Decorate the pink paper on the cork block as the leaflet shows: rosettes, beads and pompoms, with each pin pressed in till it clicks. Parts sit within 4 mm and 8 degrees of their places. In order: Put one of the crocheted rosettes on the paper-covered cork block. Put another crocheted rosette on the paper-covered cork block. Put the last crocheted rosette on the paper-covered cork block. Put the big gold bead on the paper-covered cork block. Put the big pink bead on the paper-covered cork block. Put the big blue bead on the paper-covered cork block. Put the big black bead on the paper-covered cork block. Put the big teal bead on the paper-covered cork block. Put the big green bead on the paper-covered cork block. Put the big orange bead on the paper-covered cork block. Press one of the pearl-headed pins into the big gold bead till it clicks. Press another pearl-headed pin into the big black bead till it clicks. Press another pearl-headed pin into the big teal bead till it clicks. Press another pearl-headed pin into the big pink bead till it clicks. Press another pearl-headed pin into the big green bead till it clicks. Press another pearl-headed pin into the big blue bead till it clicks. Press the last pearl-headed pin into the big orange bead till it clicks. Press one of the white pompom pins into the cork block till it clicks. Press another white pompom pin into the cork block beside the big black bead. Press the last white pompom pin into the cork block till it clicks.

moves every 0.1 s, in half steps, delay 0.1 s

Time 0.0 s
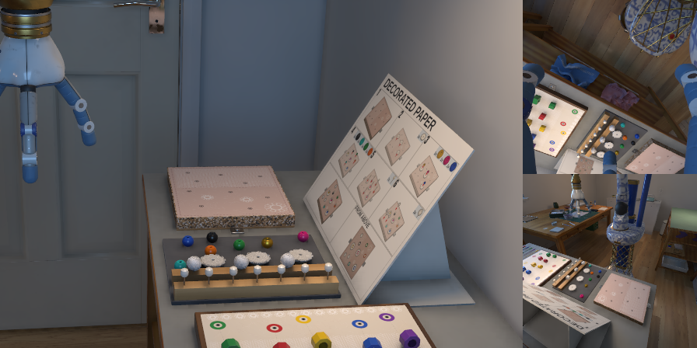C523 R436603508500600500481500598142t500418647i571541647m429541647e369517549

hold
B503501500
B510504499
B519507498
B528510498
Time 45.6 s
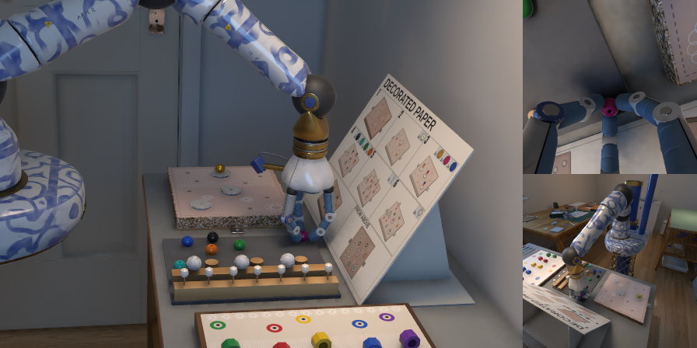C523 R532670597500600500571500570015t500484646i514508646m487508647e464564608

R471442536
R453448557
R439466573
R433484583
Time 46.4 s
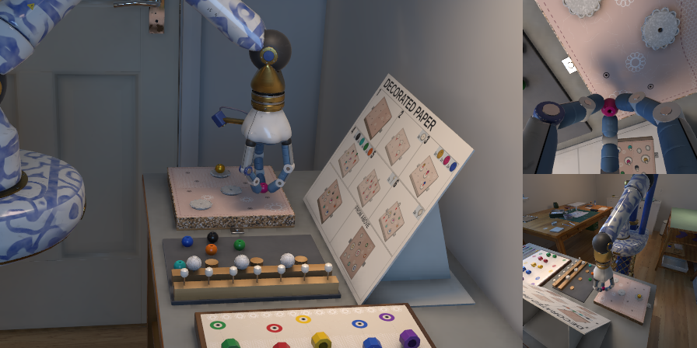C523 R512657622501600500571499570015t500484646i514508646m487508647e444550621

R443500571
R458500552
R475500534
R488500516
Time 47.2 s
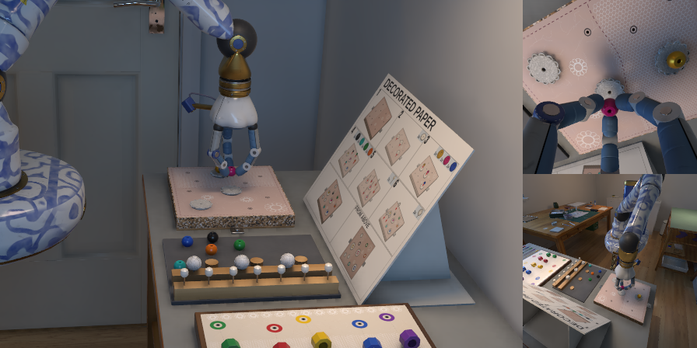C523 R499658638500600500571500570015t500484646i514508646m487508647e434547627

R500518500
R502526499
R501530497e508518514
R499526498e505516513
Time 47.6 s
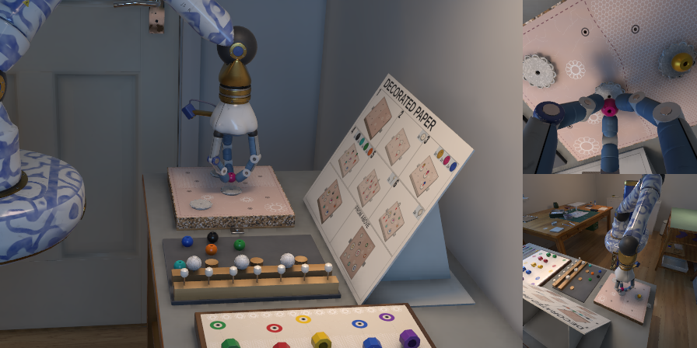C523 R499662638500600500571500570015t500484646i514508646m487508647e435548627

R500516500t500505498i494497497m506497497e504510507
R500508500t500502499i498499499m502499499e503504501
Rt500499500i501500500m499500500e502500499
Rt500498500i501501500m499501500
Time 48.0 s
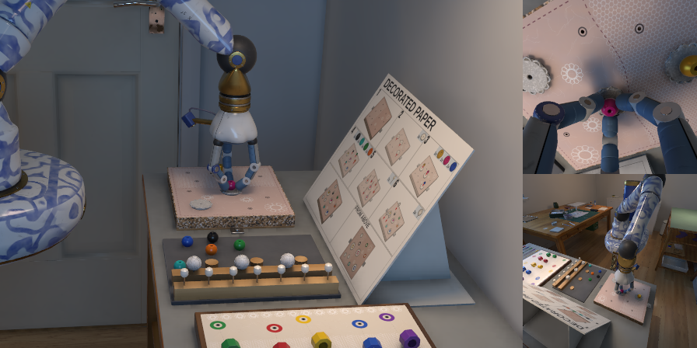C523 R499665638500600500571500570016t500484646i514508647m486508647e436551629

Rt500498500i502501500m498501500
Rt500497500i502501500m498501500
Ri502501500m498501500
Ri502501500m498501500
Rt500499500
Ri501501500
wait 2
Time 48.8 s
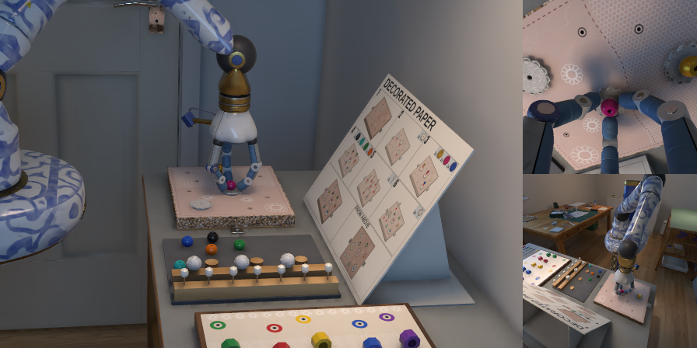C523 R499665638500600500571500570024t500480647i518510647m483510647e436551629

R500488500t500498500i501501500m498501500
R499476498
R498468492
R495468482
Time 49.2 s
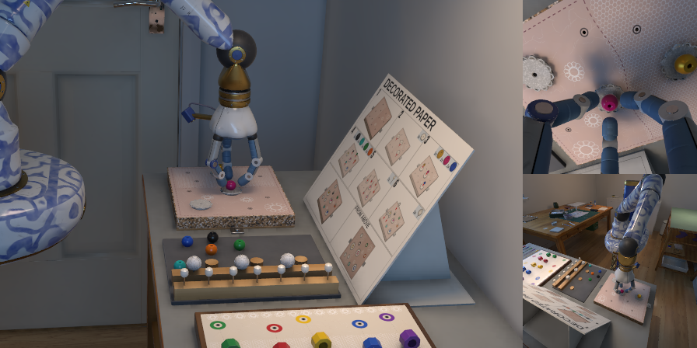C523 R499662638500600500571500570027t500478647i519511647m481511647e435549629

R486474457
R475484432
R470494414
R468500406
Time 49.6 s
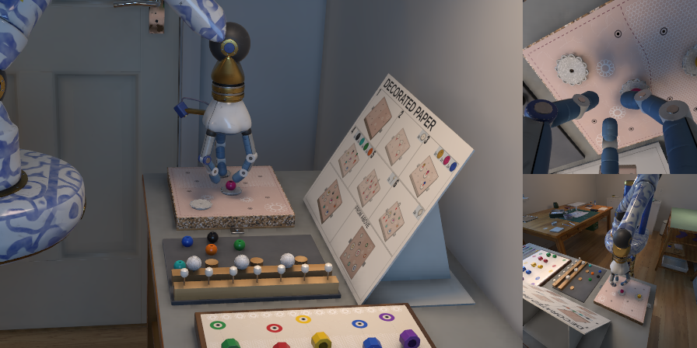C523 R495657627500600501571499570028t500478647i519511647m481511647e433543623

R468502402e497472461
R468502402
R467506404
R468510406
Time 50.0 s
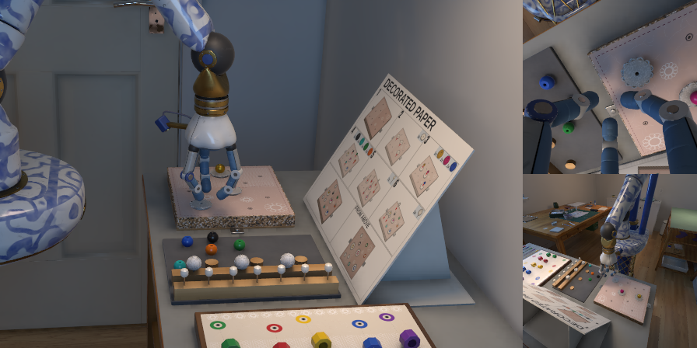C523 R489658607501600501571499570028t500478647i519511647m481511647e433536614

R470514414
R474518426
R482522449498498501500
R492520472
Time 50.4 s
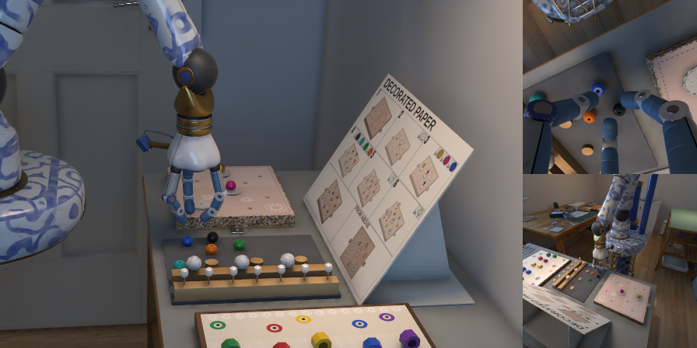C523 R483661589500600500571499570028t500478647i519511647m481511647e435533604

R497512490
R498504496
hold
R500500500
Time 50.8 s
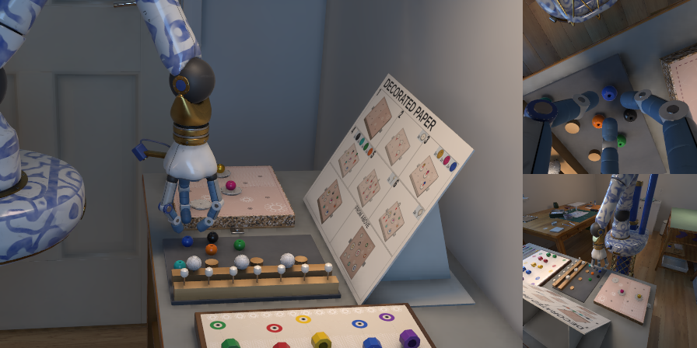C523 R482663587500600500571500571028t500478647i519511647m481511647e438534603

hold
hold
R500506500
R497516499
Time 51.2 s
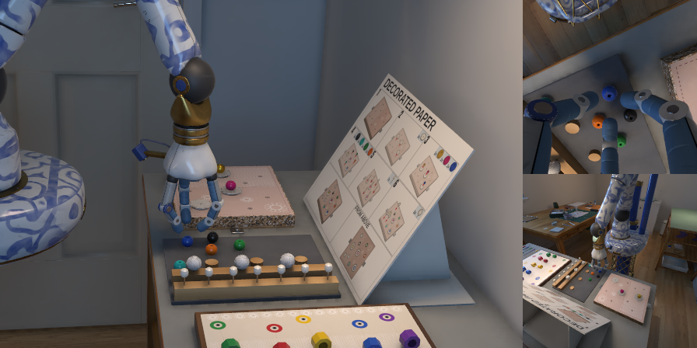C523 R482663587500600500571500571028t500478647i519511647m481511647e438534603

R497526499
R498530501
R500526500e520516507
R500518500
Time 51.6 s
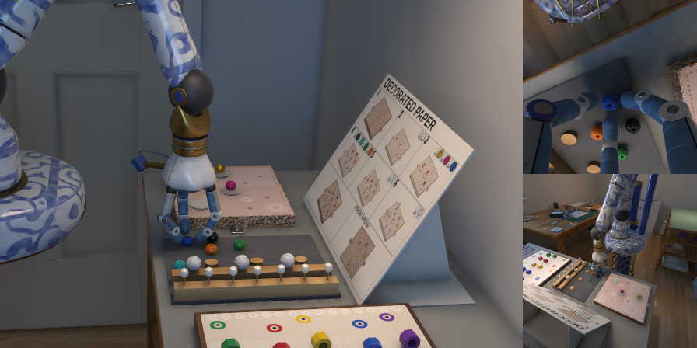C523 R482669587500600500571500571028t500478647i519511647m481511647e442536603

hold
R500502500
R500500500
Rt500505500i495497500m505497500
hold
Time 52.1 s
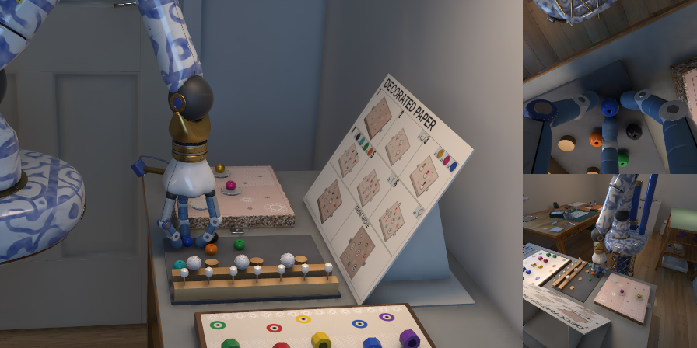C523 R482671587500600500571500571028t500478647i519511647m481511647e444538604

Rt500505500
Rt500505500i495497500m505497500
Rt500505500i495497500m505497500
Rt500501499i498499499m502499499
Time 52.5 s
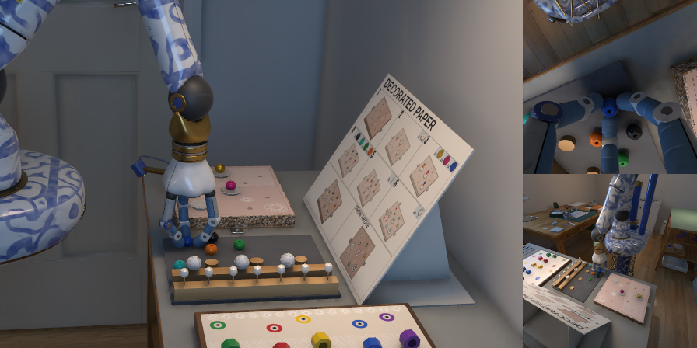C523 R482671587500600500571500571018t500483647i514508647m485509647e444538604

Rt500504497i494496496m506496496
Rt500507496i491495494m509495494
Rt500507497
hold
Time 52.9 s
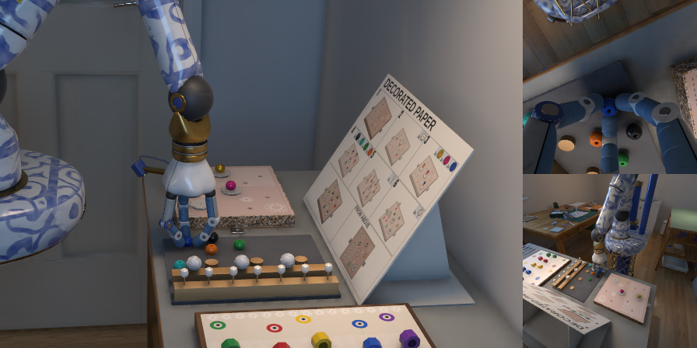C523 R482671587500600500571500571015t500484646i513508647m486508647e444538604

hold
hold
R500492500
R500478500
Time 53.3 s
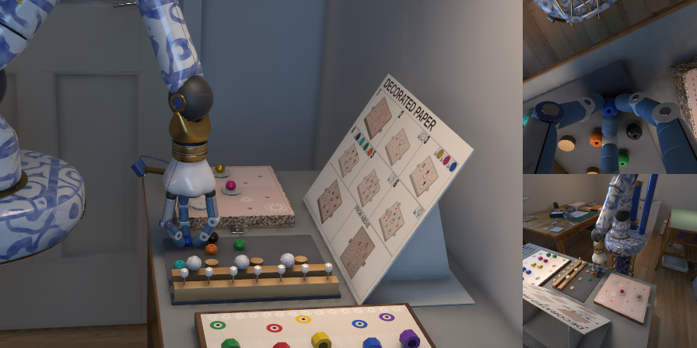C523 R482671587500600500571500571015t500484646i513508646m487508646e444538604

R500460513
R505444538
R509446568
R512462591
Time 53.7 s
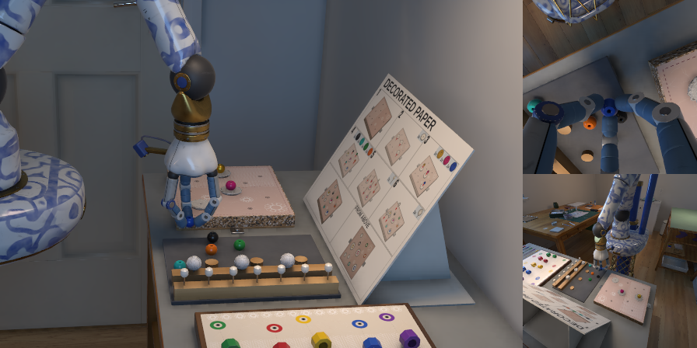C523 R482661593500600500571500571015t500484646i513508646m487508646e437534605

R515478603
R515490603e478518553
R511498587
R508500562
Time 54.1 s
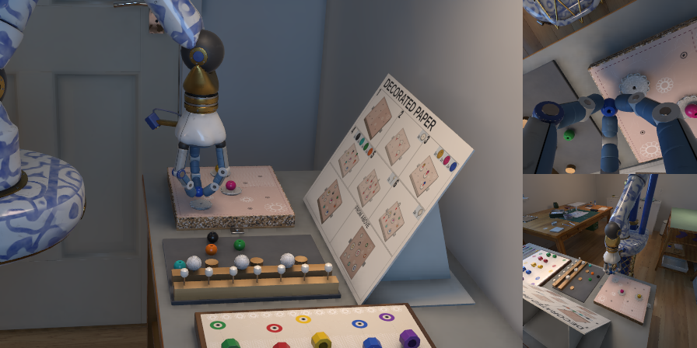C523 R485657614500600499571500571015t500484646i513508646m487508646e429535614

R505500531
R502500512
hold
hold
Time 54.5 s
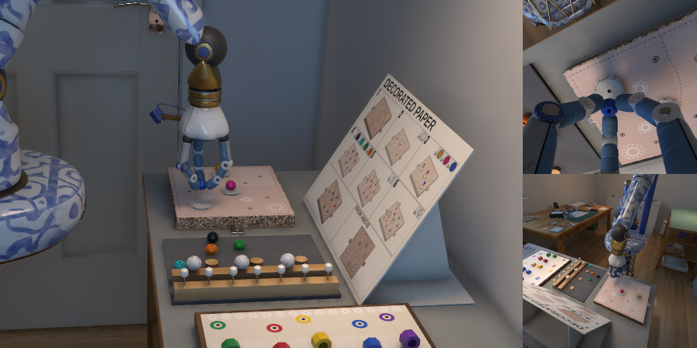C523 R486657620500600500571500571015t500484646i513508646m487508646e428537619

R499500498
R499504498
R500512500
R500522500
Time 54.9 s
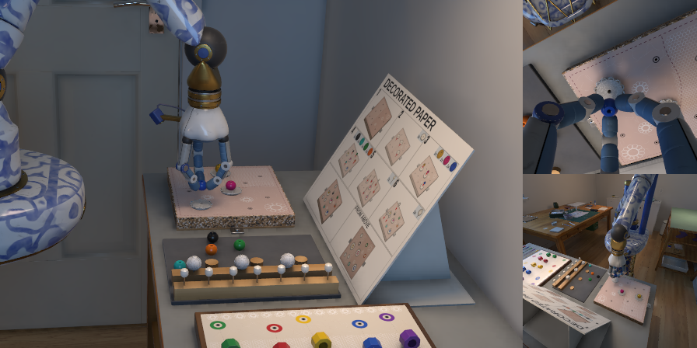C523 R486658620500600500571500571015t500484646i513508646m487508646e429537618

R500528500
R500528500
R500522500
R502512499t500503498i496497498m504498498
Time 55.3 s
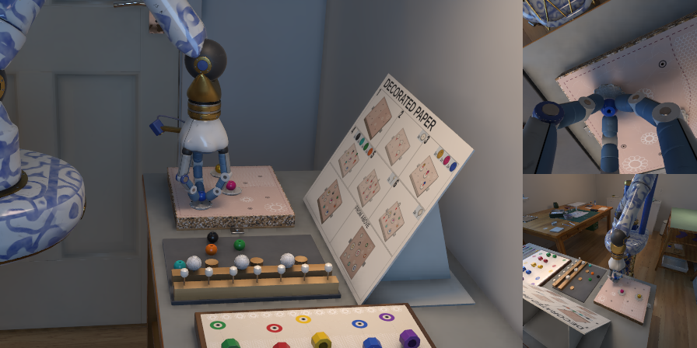C523 R486664620500600500571500571015t500484646i513508646m487508646e432539620

Rt500501500i499500500m501500500
R500500500t500499500i501500500m499500500
Rt500498500i501501500m499501500
Rt500498500i502501500m498501500
Rt500497500i502502500m498501500
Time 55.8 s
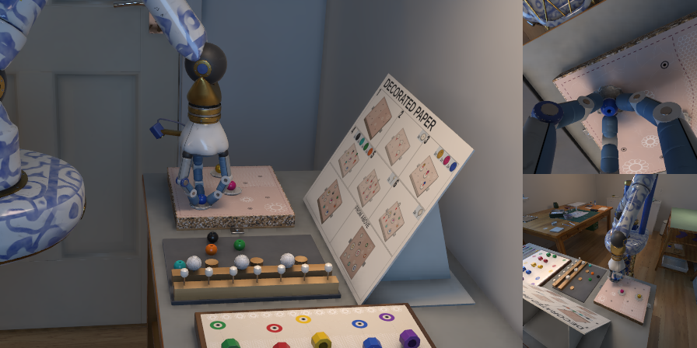C523 R486665620500600500571500571019t500482646i515508647m485509647e433540620

Rt500498500
Ri502501500m498501500
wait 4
R500490500
R499478498t500498500i502501500m499501500
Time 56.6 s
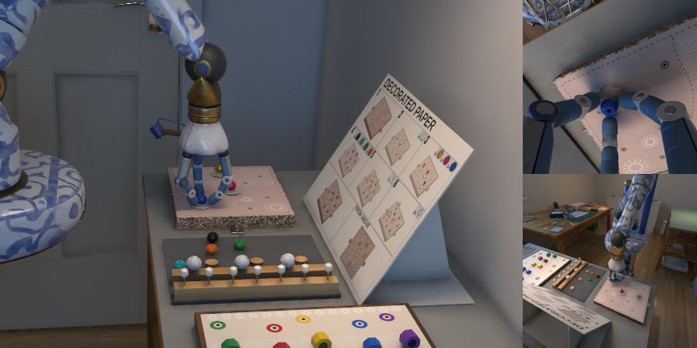C523 R486665620500600500571500571024t500480646i517510647m482510647e433540620

R501468493
R503466485
R507474462
R513486439m499500500e510490476
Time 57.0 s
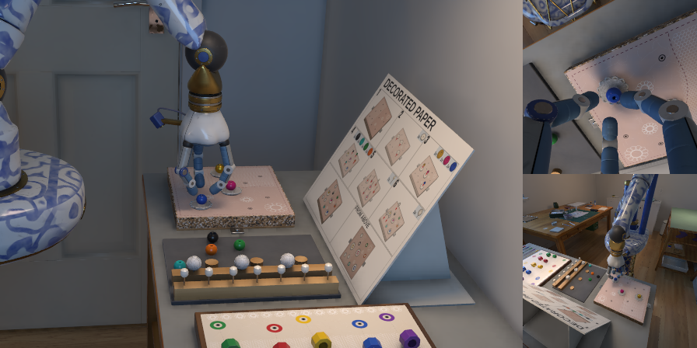C523 R486658618500600500570500571027t500478646i519511647m482511647e430537618

R517498418e524496473
R519506413e533500469
R519516417
R514524429
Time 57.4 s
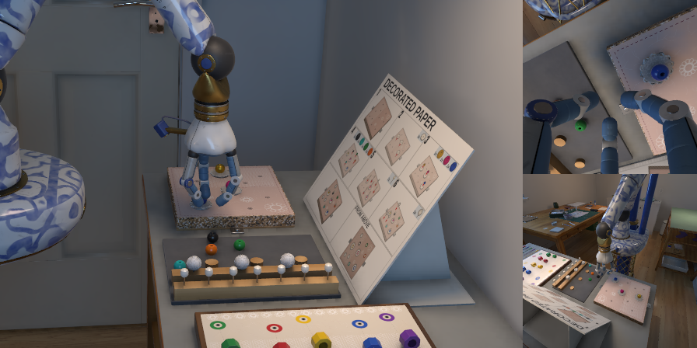C523 R490658601500600500571500571028t500478646i519511647m481511647e434536612

R509524454
R504522478
hold
R499504498
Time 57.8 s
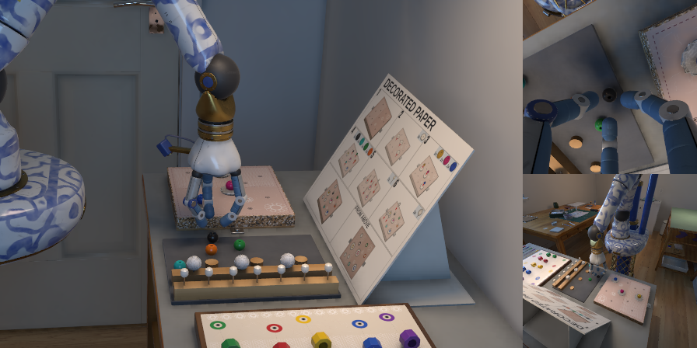C523 R492663592500600500571500571028t500478646i519511647m481511647e441538607

hold
hold
R501508502
R503516501
R503524501
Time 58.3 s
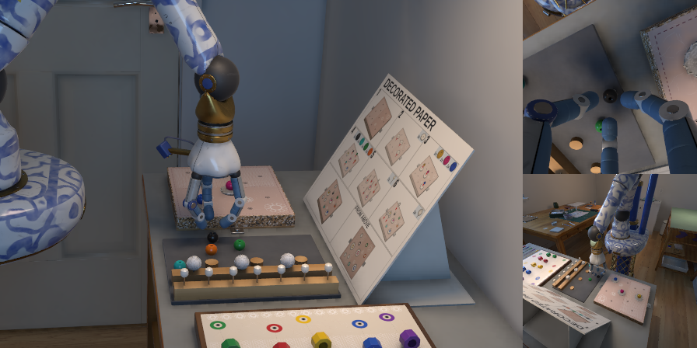C523 R492664592500600500571500571028t500478646i519511647m481511647e442538607

R502530499
R500526500
R500518500
R500508500
